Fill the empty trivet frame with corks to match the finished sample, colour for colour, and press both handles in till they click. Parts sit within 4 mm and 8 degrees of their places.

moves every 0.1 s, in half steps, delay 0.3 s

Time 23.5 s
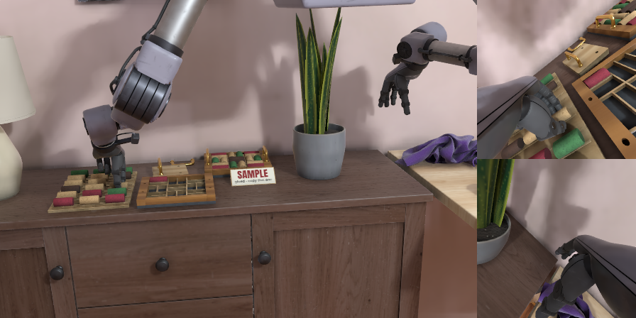C517 R614575621499600500471500596096t515488623i526605624m505606625r484606622l460602603e658531525 L421615587500600500510500401018t515470624i522438626m505437625r489460564l473462558e459539497

L528444500511500496500
L552448500521500494500r500499497l500499498
L577468499527500489500
L589492499530500489500r500499498l500499498
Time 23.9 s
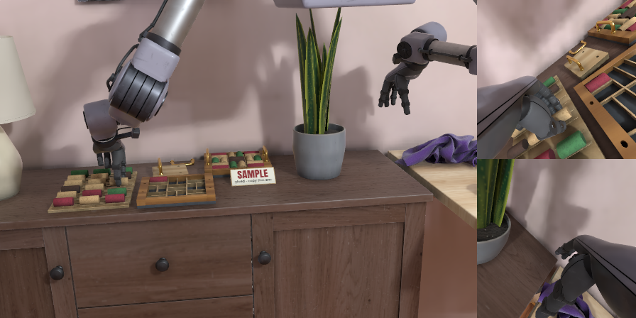C517 R614575621499600500471500596096t515488623i526605624m505606625r484606622l460602603e658531525 L422610587500600501510501401017t515470625i522438626m505437625r489460560l473462555e457537494

L588520501527500489500
L575538500522500492500r500499498l500499498
L547542500515500494500
L523536501
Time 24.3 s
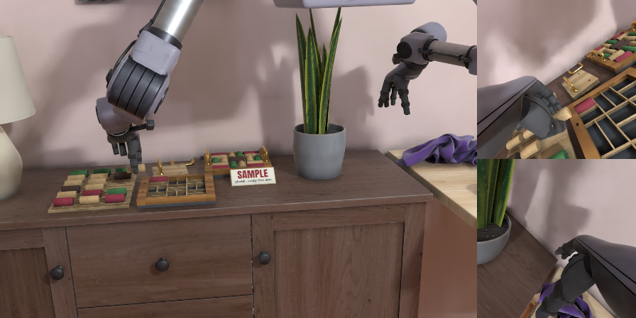C517 R614575621499600500471500596096t515488623i526605624m505606625r484606622l460602603e658531525 L436603588505598518511517402017t515470625i522438626m505437625r488459557l473461553e462535483

L504522501
hold
hold
L497502500499500502500t501491498i500506498m500503499r500499500l500499500
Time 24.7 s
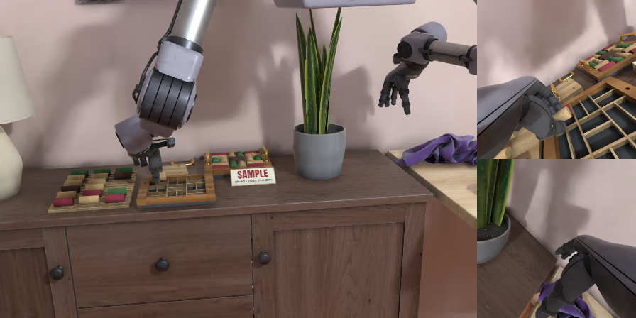C517 R614575621499600500471500596096t515488623i526605624m505606625r484606622l460602603e657531525 L447610588509595529512528405017t515470625i522438626m505437625r488458556l472461551e473539483

L496502499499502504500t500497499i500502499m500501499r500499500
L497504497499502510500t500501500i500499500m500499500r500501500l500501500
L500506500498500514500r500501500l500501500
L503506500498500514500t499502500m500499500
